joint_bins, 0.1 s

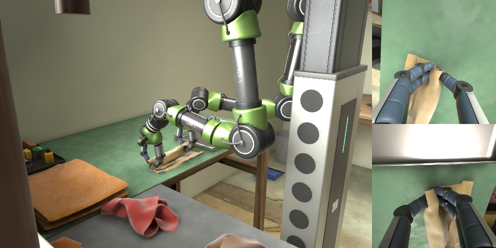R joints -42 0 102 -24 -69 -142, 435 41 18, 0 0 -100, -100 -10 0, 0, tips 0 -9 147, 12 7 147, -12 8 148. L joints 2 -18 118 -9 -61 -166, 414 250 18, 0 0 -100, 97 26 0, 0, tips 0 7 146, 12 -9 147, -12 -12 147. Torso joints 602. Base. Camera -468 974 534, 66 -69 -30, -72 -69 -1

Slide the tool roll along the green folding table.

128 128 129 128 127 128 0 128 128 128 128 128 128 128 128 128 128 128 129 128 127 128 0 128 128 128 128 128 128 128 128 128 128 128 128 128
